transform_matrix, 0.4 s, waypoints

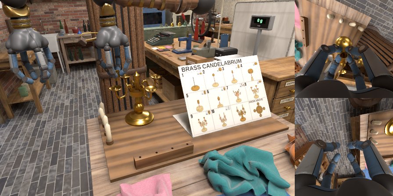R 487 -435 284, 0 0 -100, 81 58 0, 40, tips 0 -30 179, 30 0 179, 0 30 179, -30 0 179. L 533 -141 275, -1 4 -100, -43 -90 -4, 21, tips 0 20 179, 20 0 179, 0 -21 179, -21 0 178. Base. Camera 1278 -249 515, -86 27 -44, 32 95 -4
right matrix: -0.584 0.812 -0.002 0.487 0.812 0.584 0.001 -0.435 0.002 -0.001 -1.000 0.284; gripper: 0.040; thumb: 0.000 -0.030 0.179; index: 0.030 0.000 0.179; middle: 0.000 0.030 0.179; ring: -0.030 0.000 0.179
left matrix: 0.904 -0.427 -0.008 0.533 -0.426 -0.904 0.043 -0.141 -0.026 -0.036 -0.999 0.275; gripper: 0.021; thumb: 0.000 0.020 0.179; index: 0.020 0.000 0.179; middle: 0.000 -0.021 0.179; ring: -0.021 0.000 0.178
base: 0.000 0.000 0.000

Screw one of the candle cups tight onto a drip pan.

right matrix: -0.584 0.812 -0.002 0.487 0.812 0.584 0.001 -0.435 0.002 -0.001 -1.000 0.285; middle: 0.000 0.031 0.178
left matrix: 0.919 -0.395 -0.010 0.537 -0.394 -0.918 0.044 -0.154 -0.027 -0.036 -0.999 0.255; gripper: 0.007; thumb: 0.000 0.009 0.173; index: 0.005 0.000 0.171; middle: 0.001 -0.006 0.172; ring: -0.007 0.000 0.171
